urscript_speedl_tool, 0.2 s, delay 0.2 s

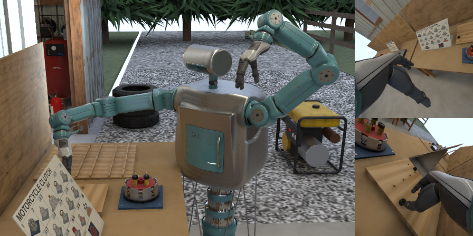R -442 688 1585, 0 100 0, 29 0 -96, 17, tips 15 24 124, 15 70 126, 6 44 74. L 237 280 1400, 0 100 0, 63 0 78, 96, tips 15 12 123, 21 -106 124, 4 -106 125. Base. Camera 776, 0 28 96, 100 0 0

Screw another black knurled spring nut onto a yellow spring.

speedl(in_tool([-0.004, 0.000, 0.029, 0.00, 0.00, 0.02]), a=5) # right
rq_move(209) # right
set_thumb([0.000, 0.000, 0.000]) # right
set_index([0.000, 0.000, 0.000]) # right
set_middle([0.000, 0.000, 0.000]) # right
speedl(in_tool([0.000, 0.000, 0.000, 0.00, 0.00, 0.00]), a=5) # left
rq_move(0) # left
set_thumb([0.000, 0.000, 0.000]) # left
set_index([0.000, 0.000, 0.000]) # left
set_middle([0.000, 0.000, 0.000]) # left
set_base([0.000, 0.000, 0.00])
